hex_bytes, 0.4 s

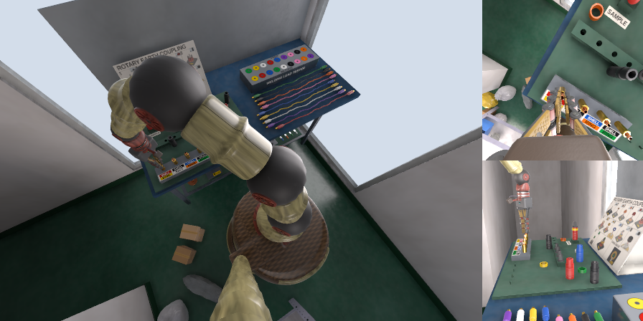R -381 777 339, -2 100 -1, 44 2 90, 5. Camera 1736, 0 91 42, 100 -1 0

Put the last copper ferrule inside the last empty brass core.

803800821800800800FFE
